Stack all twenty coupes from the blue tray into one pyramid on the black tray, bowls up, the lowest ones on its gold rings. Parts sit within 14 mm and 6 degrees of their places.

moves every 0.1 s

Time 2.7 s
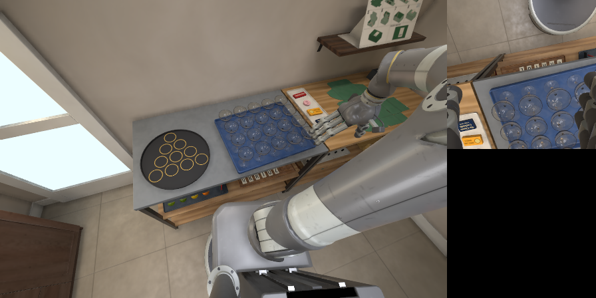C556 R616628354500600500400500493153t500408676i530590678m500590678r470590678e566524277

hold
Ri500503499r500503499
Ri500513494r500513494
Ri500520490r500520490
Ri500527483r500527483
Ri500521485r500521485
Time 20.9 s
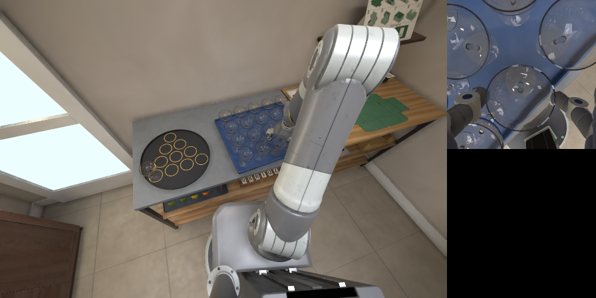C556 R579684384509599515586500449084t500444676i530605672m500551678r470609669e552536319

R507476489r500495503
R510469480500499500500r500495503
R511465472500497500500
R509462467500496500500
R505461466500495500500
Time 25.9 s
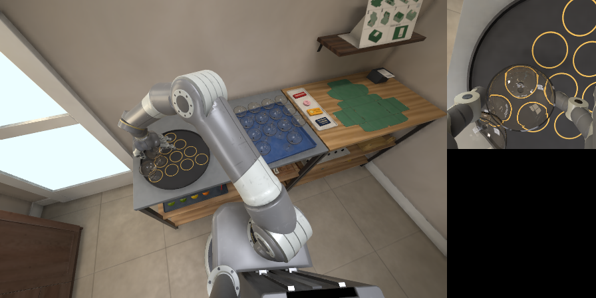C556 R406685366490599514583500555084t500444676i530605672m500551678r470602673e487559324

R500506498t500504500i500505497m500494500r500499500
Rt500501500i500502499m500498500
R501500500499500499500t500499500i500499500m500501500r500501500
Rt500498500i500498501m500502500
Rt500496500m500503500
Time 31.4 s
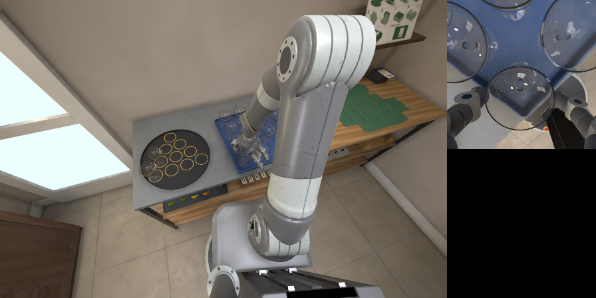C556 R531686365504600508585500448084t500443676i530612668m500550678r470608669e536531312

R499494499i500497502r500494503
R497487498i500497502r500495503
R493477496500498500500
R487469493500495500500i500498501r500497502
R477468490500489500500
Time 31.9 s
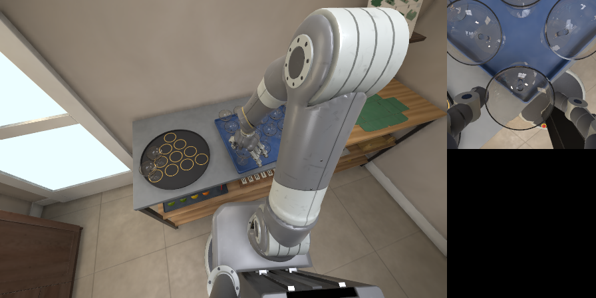C556 R526675363504600508588500453084t500443676i530608670m500550678r470602673e536527302

R469473488500484500500
R465481489500482500500i500497501
R464488492499482500500
R466493494499482500500i500496502r500501499
R467495496500482500500i500495503
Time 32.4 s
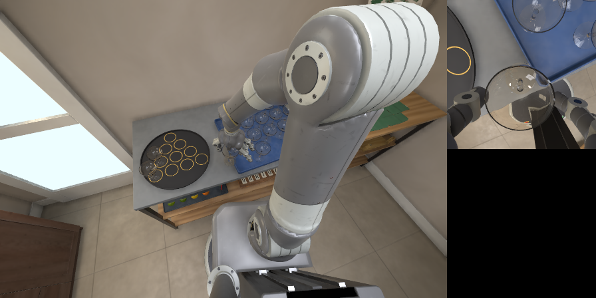C556 R507667358502600509599499485084t500443676i530604672m500550678r470601674e533523292

R468496496500482500500e499501503
R469497497500481501500r500499500e499502506
R472499498499482501500
R471500497499482501500
R471499497500482500500
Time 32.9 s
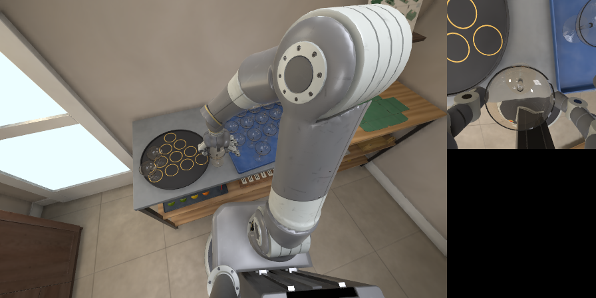C556 R491666356499600508598500520084t500443676i530600674m500550678r470600674e531524295

R472499498500482500500
R472500498500482501500
R472500498500482501500
R472500498500482501500
R472501498500482501500
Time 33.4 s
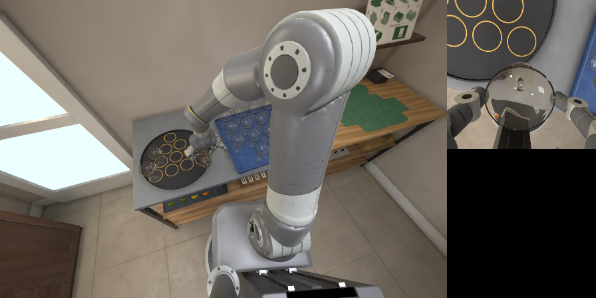C556 R477666355496600507587500549084t500443676i530600674m500550678r470600674e528526300

R471501499500482500500
R471501498500482500500
R470501498500482501500
R469501498500482501500
R469503498500482500500
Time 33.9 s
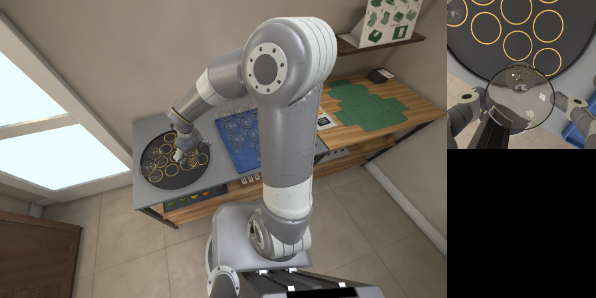C556 R458667354493600505562500579084t500443676i530600674m500550678r470600673e523530308

R467504498500482500500e490512518
R465505498500483501500e488514519
R463507499501483501500e485515519
R460511498501482501500
R459516498500483501500
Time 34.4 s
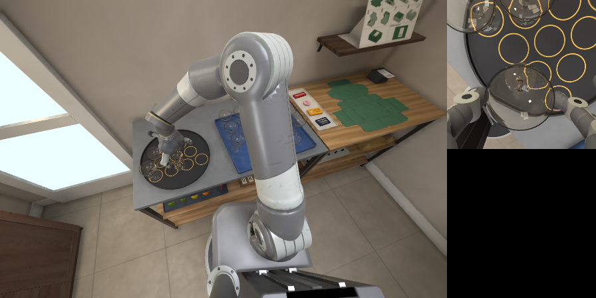C556 R438672352492600503532500595084t500443676i530600674m500550678r470600673e514539318

R464519498500488500500
R472520499500494500500
R481516499
R490511500
R496505500501500501500
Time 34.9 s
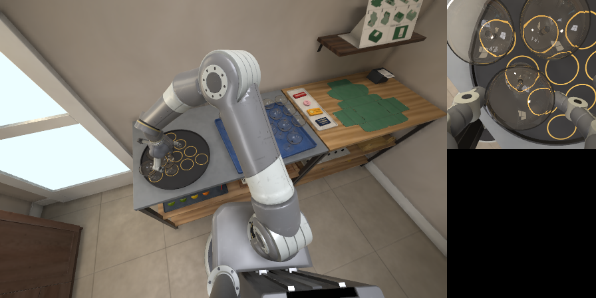C556 R426681352492600502524500597084t500443676i530600674m500550678r470600673e504548325

hold
hold
hold
hold
R500499500
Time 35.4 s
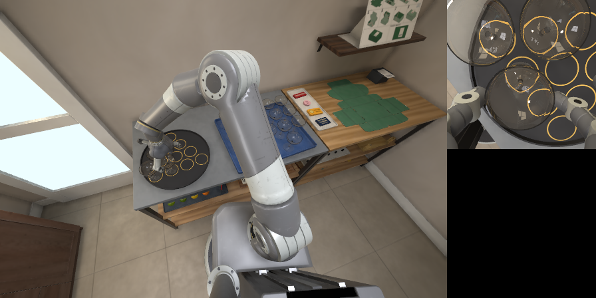C556 R426681352491600502524500597084t500443676i530600674m500550678r470600673e503548325

R498503501
R496510502
R496513502
R498509501
R500504499t500503500m500496500
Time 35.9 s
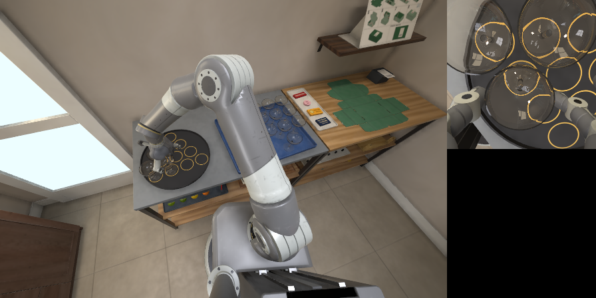C556 R425686352492600502524500597084t500443676i530600674m500550678r470600673e501551327

R500501499500500501500t500501500m500499500
R500500500500500502500t500498500m500501500
Rt500497500m500502500
Rt500496500m500504500
Rt500495500i500507496m500508500r500507496
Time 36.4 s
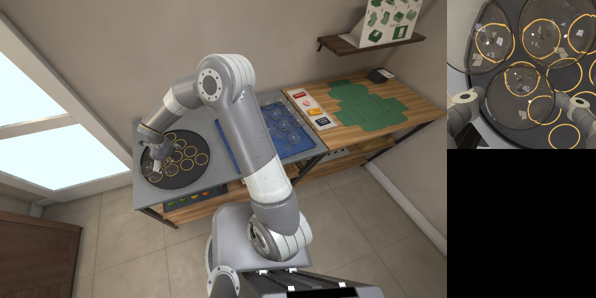C556 R425686352490599502524500597090t500440676i530600674m500553678r470600673e501551327

R501497499t500497500i500516490r500514491
R503493499t500499500i500516490m500504500r500516490
R504486498i500515489r500513491
R503478499i500510492r500510493
R508474502t500499500i500507494m500502500r500508494
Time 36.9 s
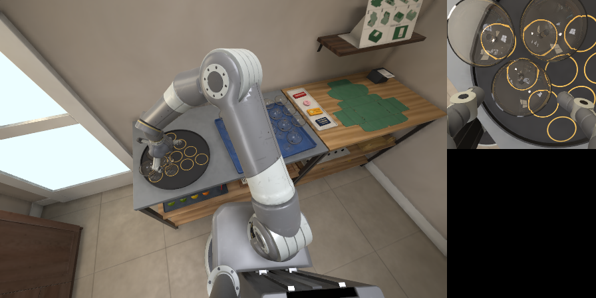C556 R426680352490599502524500597098t500438676i530620661m500559678r470619661e504547324

R521476504
R535480507500501500500i500502498r500502498e529482492
R545484510500503500500e534482491
R551488512500505500500i500501499r500501499
R553492512500506501500r500503497
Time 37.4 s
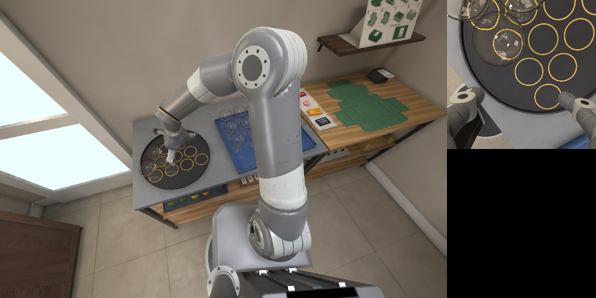C556 R445670356489599504528499596100t500438676i530624657m500561678r470622659e520537318

R553494511500507501500
R554496512500509501500
R554498512500510501500
R554499512500510501500
R554499511500510500500
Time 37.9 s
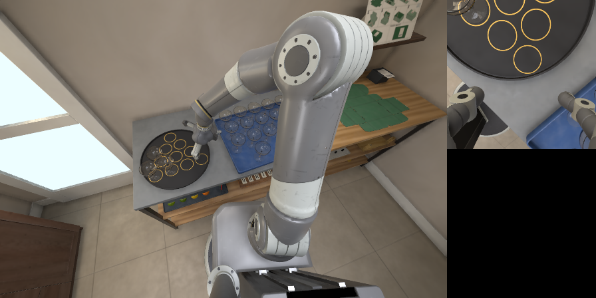C556 R477668364487599506545500589100t500438676i530624657m500561678r470622659e535530310

R554499511501511500500e522493487
R553499512501512501500e522495488
R553499512501512501500
R554500512501512501500
R553500511501512501500
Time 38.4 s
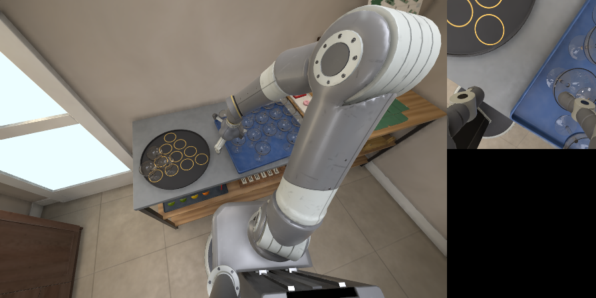C556 R504667370487599511562500578100t500438676i530624657m500561678r470622659e546527303

R553500511501512501500
R554499512501512501500
R554500512501513501500
R553500512502513501500
R553500511502512500500
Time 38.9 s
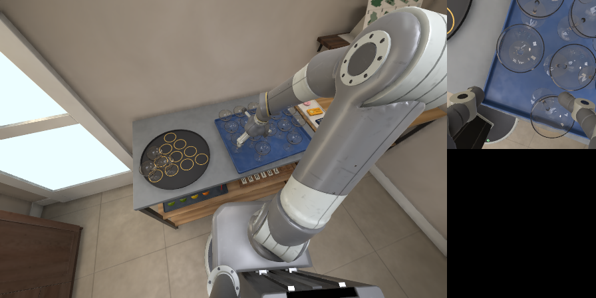C556 R536667377487598517580501560100t500438676i530624657m500561678r470622659e555527300

R553500511502511500500e519503498
R554500512501511500500
R554501512501511500500
R553501512502510500500
R552501512502510500500
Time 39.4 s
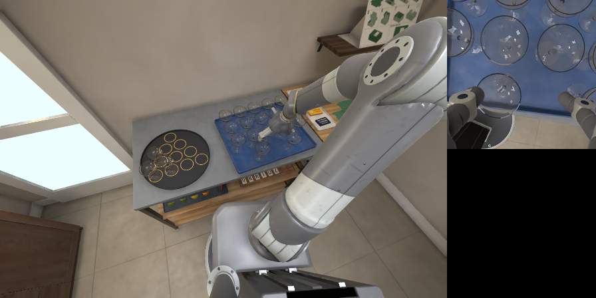C556 R565668384490597522590500543100t500438676i530624657m500561678r470622659e565530300

R552502512501509500500
R553504512501508500500
R552506512501507500500
R550508511501506500500e527515506
R545511510501504500500
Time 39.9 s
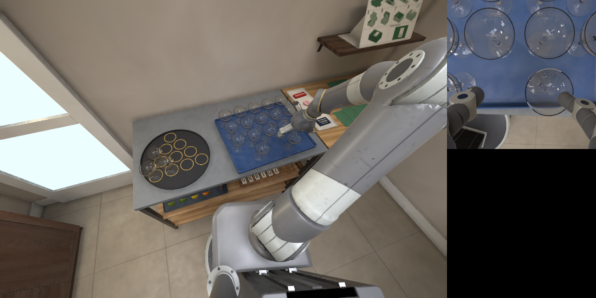C556 R594671391492597524595501530100t500438676i530624657m500561678r470622659e578537304

R536512508501502499500
R525511505
R514508504
R507506502
hold
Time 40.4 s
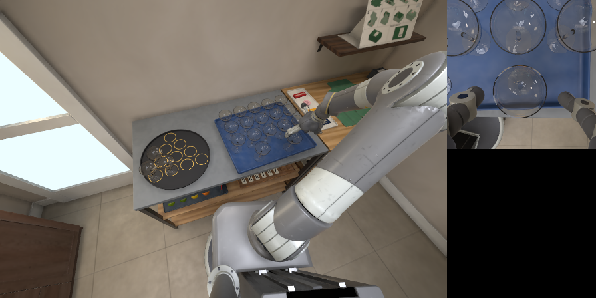C556 R604676394493597525596500529100t500438676i530624657m500561678r470622659e586543307

hold
hold
hold
R500513500m500499500r500503498
R500526500t500504500i500497502m500494500r500501499
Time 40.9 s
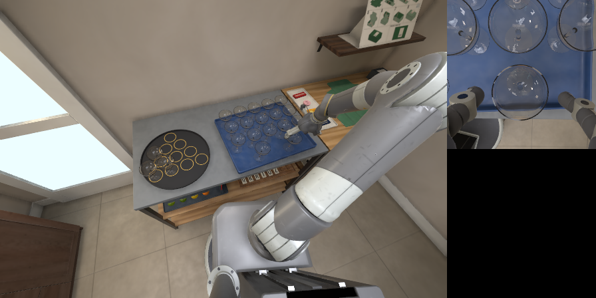C556 R604678394493597525596500529100t500438676i530624657m500561678r470623659e586543308

R500526500t500503500i500501500m500497500r500502498
R500516500t500511500i500501499m500490500
R500507499m500488500
Rt500508500m500489500
Rt500496500i500500501m500498500r500499501
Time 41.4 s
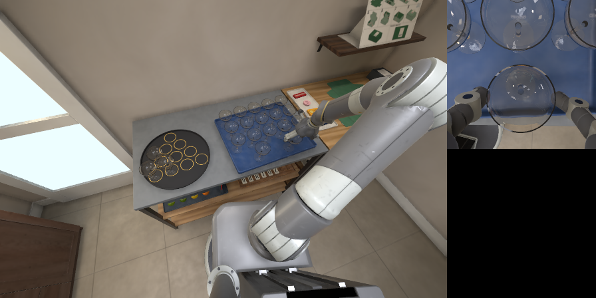C556 R604686394493597525596500529084t500445676i530624657m500552678r470625657e589547312

Rt500499500i500495505m500494500r500494505
Ri500493506r500493506
Rt500505499i500493506m500492499r500492506
Rt500506499i500492506r500492506
Ri500492506r500492506
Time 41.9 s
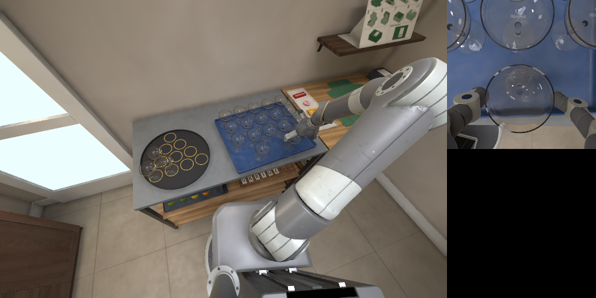C556 R604686394493597525596500529084t500443676i530617664m500550678r470615664e589547312

Rt500506500i500492506r500492505
R500499500i500493505r500492505
R499496499r500493504
R498490498i500498501r500493504
R496481495
